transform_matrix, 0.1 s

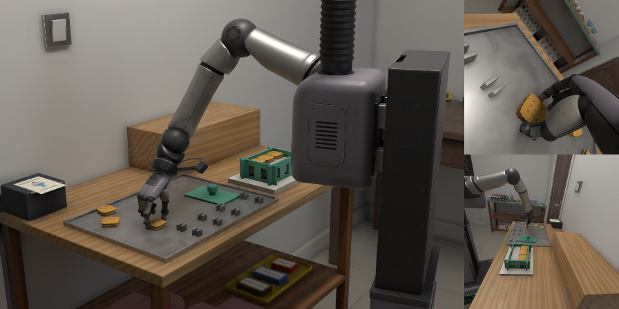R 481 -40 821, 0 0 -100, 23 97 0, 27, tips 13 12 104, 12 67 105, 6 37 62, -8 34 55. Base. Camera -209 1184 1421, 36 -89 -30, -93 -37 -1
matrix: -0.973 0.229 0.000 0.481 0.229 0.973 0.005 -0.040 0.001 0.004 -1.000 0.821; gripper: 0.027; thumb: 0.013 0.012 0.104; index: 0.012 0.067 0.105; middle: 0.006 0.037 0.062; ring: -0.008 0.034 0.055
base: 0.000 0.000 0.000

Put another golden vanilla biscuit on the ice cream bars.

matrix: -0.973 0.229 0.000 0.481 0.229 0.973 0.005 -0.040 0.001 0.004 -1.000 0.820; gripper: 0.010; thumb: 0.013 0.016 0.105; index: 0.012 0.062 0.105; middle: 0.005 0.036 0.062
